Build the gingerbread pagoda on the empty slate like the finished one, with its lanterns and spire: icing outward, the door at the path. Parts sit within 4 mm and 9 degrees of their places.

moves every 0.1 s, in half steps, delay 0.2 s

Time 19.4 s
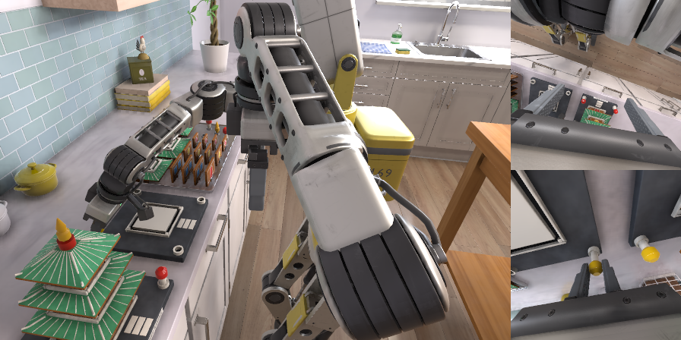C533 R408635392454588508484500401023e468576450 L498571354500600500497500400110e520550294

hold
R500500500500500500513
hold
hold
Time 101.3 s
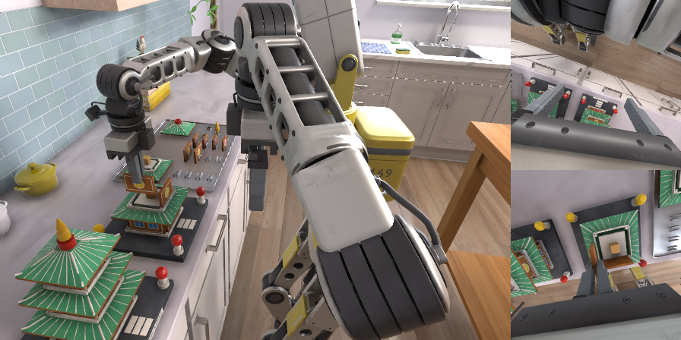C533 R435607400500600501517499599006e472549461 L498571354500600500497500400110e520550294

R500528508e495508511
hold
hold
hold
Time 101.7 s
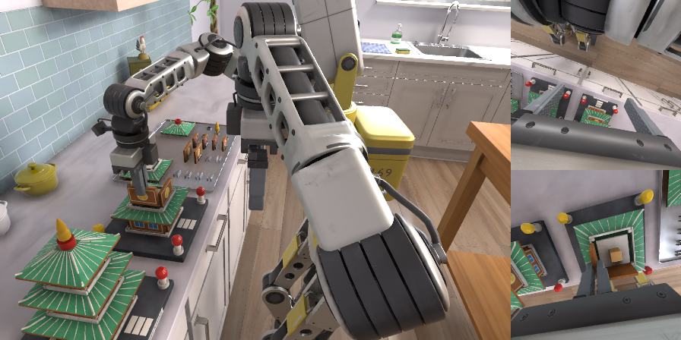C533 R435614401500600500516500599006e470551464 L498571354500600500497500400110e520550294

hold
R500500500
R500504502
R501506504
R501508504
R500508502
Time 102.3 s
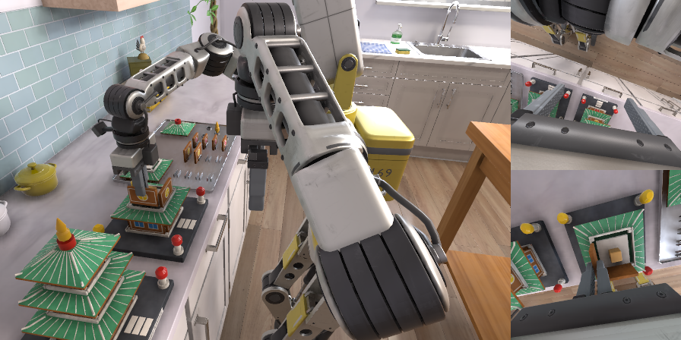C533 R435614402500600500516500599006e470551464 L498571354500600500497500400110e520550294

R500510500
R500510500
R500510500
R500510500
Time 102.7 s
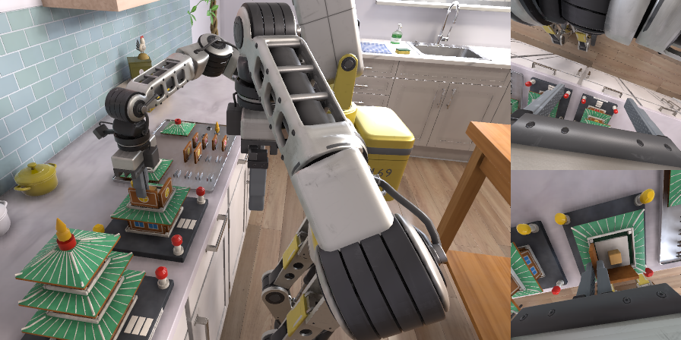C533 R435616402500600500516500599006e470552464 L498571354500600500497500400110e520550294

hold
hold
hold
R500500500500500500511
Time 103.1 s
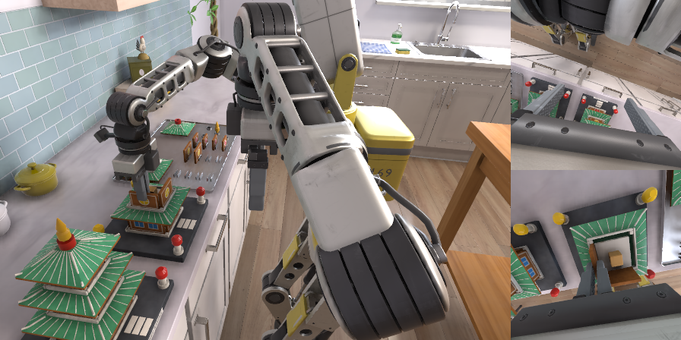C533 R435618402500600500516500599006e470552464 L498571354500600500497500400110e520550294

hold
hold
hold
R500494500
R500480500
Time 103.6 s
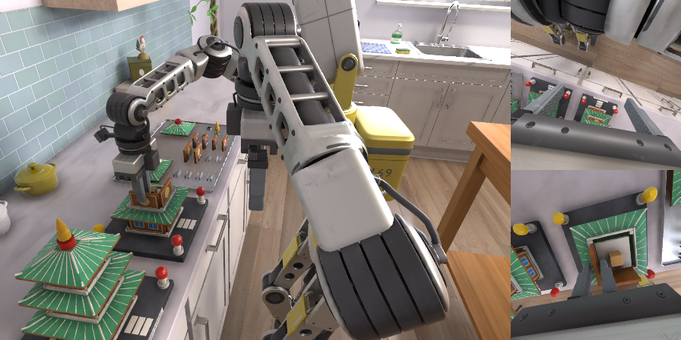C533 R435618402500600500516500599017e470552464 L498571354500600500497500400110e520550294

R503464513500502500500
R508452535500506500500
R513460565500520500500
R518482593500540500500
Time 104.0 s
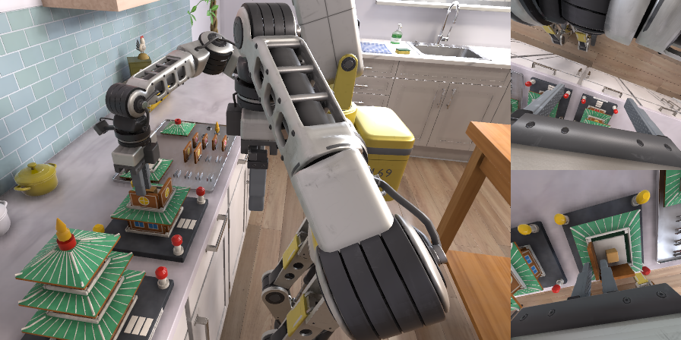C533 R436611405500600500518500598017e471548468 L498571354500600500497500400110e520550294

R522502613500556500500
R523510621500564498500
R525516622500566498500
R525522622500566500500e546488598
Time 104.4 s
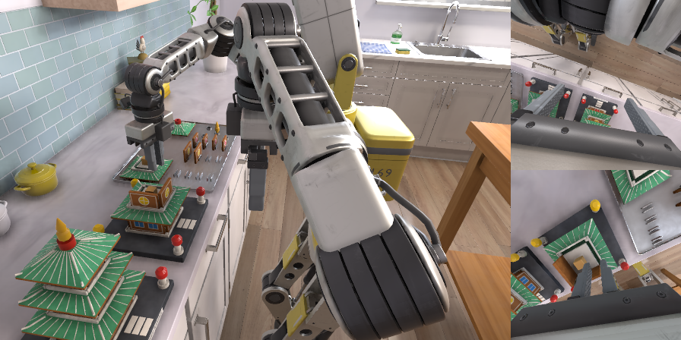C533 R440609428500600500553500585017e476542490 L498571354500600500497500400110e520550294

R523526621500566500500e551492593
R524528619500566498500
R524530619500566498500
R524532619500566500500e557538593
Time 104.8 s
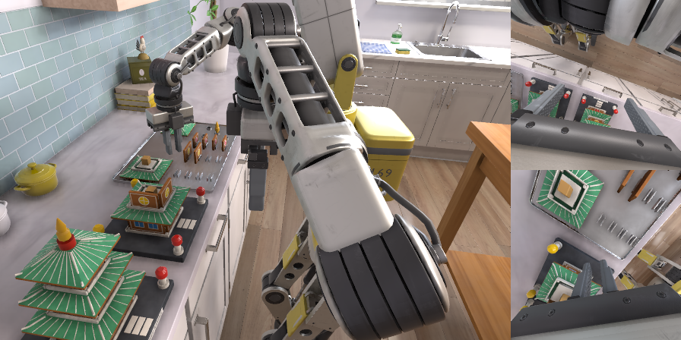C533 R445615454500600500587500549017e487541511 L498571354500600500497500400110e520550294

R523532615500566500500e557560593
R522532613502562499500e560566583
R520532604502552499500e558560566
R518534587502536500500e553548550
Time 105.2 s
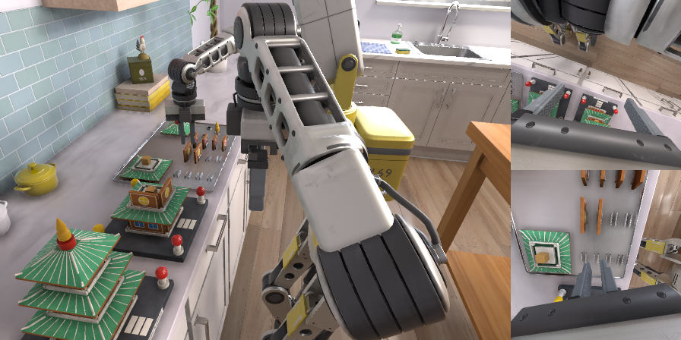C533 R450622480500600499600500502017e500552530 L498571354500600500497500400110e520550294

R512532561500520500500e537542534
R505532530e515530516
R500524508e501516504
R500512500502500500500
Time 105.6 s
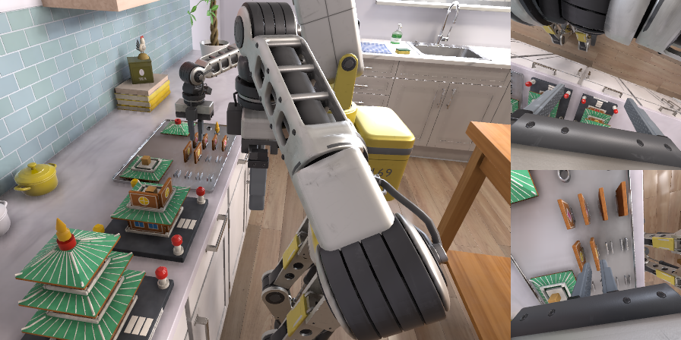C533 R453629493500600499599500484017e508561538 L498571354500600500497500400110e520550294

hold
hold
hold
R500506500
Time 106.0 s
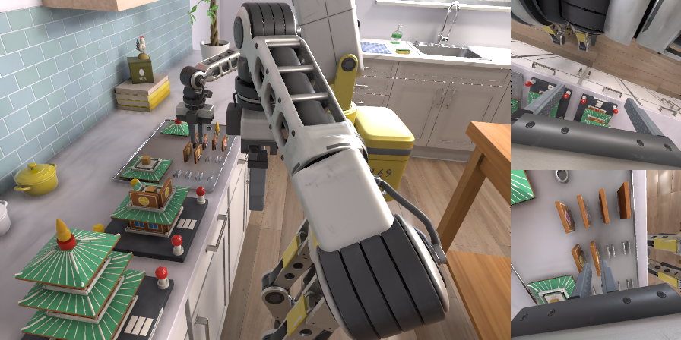C533 R453630493500600500599500484017e508562538 L498571354500600500497500400110e520550294

R500514500
R500524500
R499532498
R500528500
R500520500
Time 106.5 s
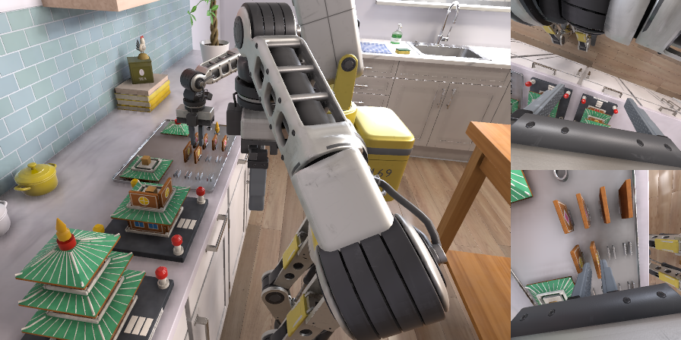C533 R453634493500600500599500484017e507564538 L498571354500600500497500400110e520550294

hold
hold
hold
R500500500500500500490
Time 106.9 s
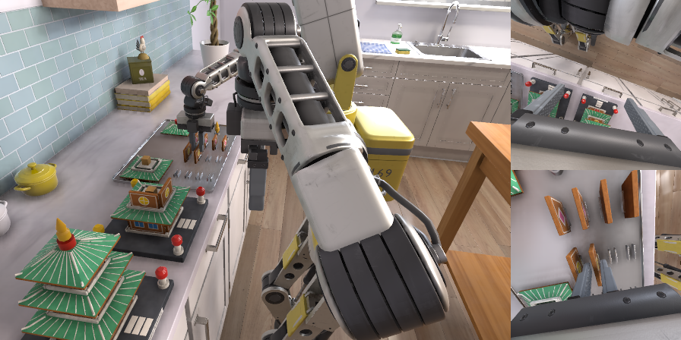C533 R453638493500600500599500484017e506564538 L498571354500600500497500400110e520550294

hold
hold
hold
R500492500
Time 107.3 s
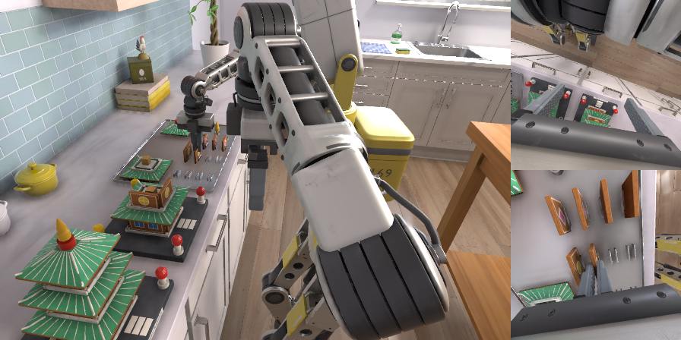C533 R453638493500600500599500484006e506564538 L498571354500600500497500400110e520550294

R500478500
R500452500
R500424500
R494414482500488500500
R482424454500466500500
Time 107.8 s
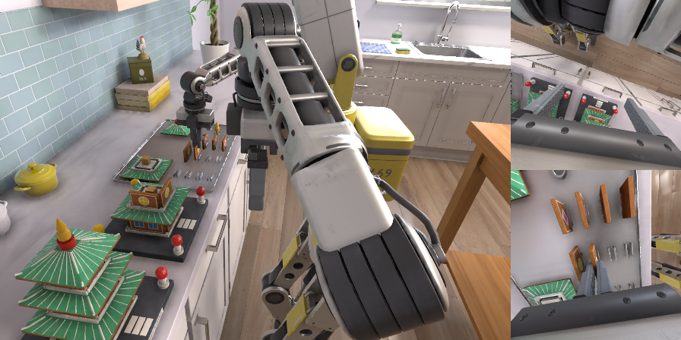C533 R453630493500600500599500484006e508562539 L498571354500600500497500400110e520550294

R477444436500444498500e454460462
R477464436500430498500e452466459
R478476439500426500500
R478482441500426500500
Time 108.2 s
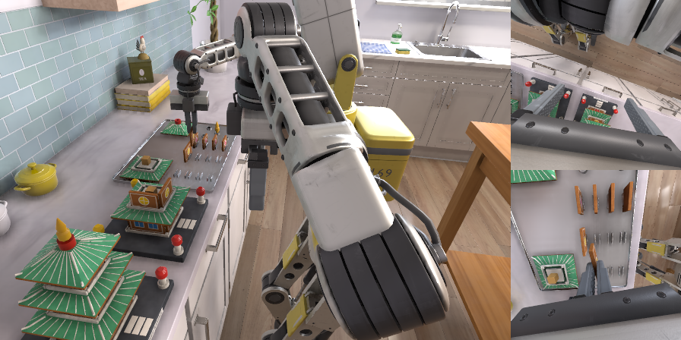C533 R449616483500600500599500514006e500555532 L498571354500600500497500400110e520550294

R478482441500424500500
R478482441500424500500
R478482439498424500500
R478482439498424500500
